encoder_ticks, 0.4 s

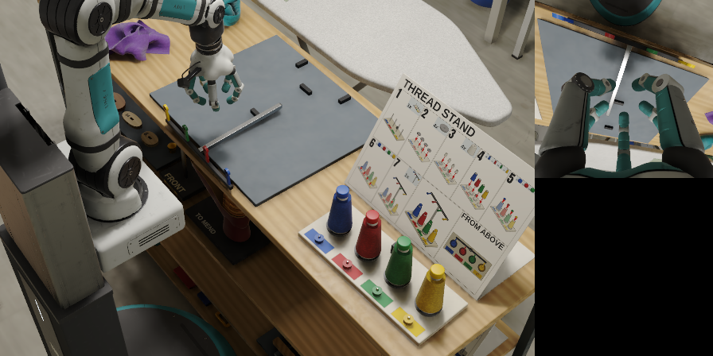R joints -21 -5 132 -2 50 -31, 409 129 1000, 6 0 -100, 60 80 3, 50, tips 0 -33 146, 31 -10 146, 20 27 146, -19 27 146, -31 -10 146. Torso joints 641. Base. Camera -344 -1069 2259, 41 54 -74, 80 -60 0
1809,1997,3545,2028,2615,1696,50,0,-33,146,31,-10,146,20,27,146,-19,27,146,-31,-10,146,641,0,0,2048

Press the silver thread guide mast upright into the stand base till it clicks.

1809,1989,3540,2029,2628,1695,51,0,-34,147,32,-11,146,20,27,146,-19,27,146,-32,-10,146,598,0,0,2048
